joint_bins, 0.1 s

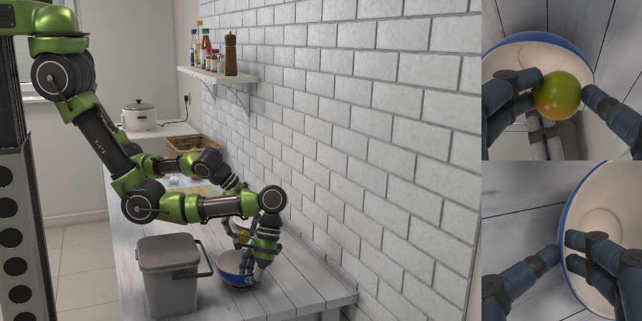R joints 25 23 76 157 105 58, 495 -424 61, -25 40 -88, 12 92 38, 0, tips 0 -8 144, 12 9 147, -12 9 147. L joints -49 30 72 -22 -59 -122, 529 -294 125, 4 -37 -93, 100 -4 6, 33, tips 0 25 145, 12 -24 147, -12 -28 147. Torso joints 617. Camera 145 -1403 692, 31 91 -28, 95 -33 -1

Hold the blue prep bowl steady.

128 128 128 128 128 128 0 128 128 128 128 128 128 128 128 128 125 132 118 127 136 129 38 128 128 128 128 128 128 128 128 128 128
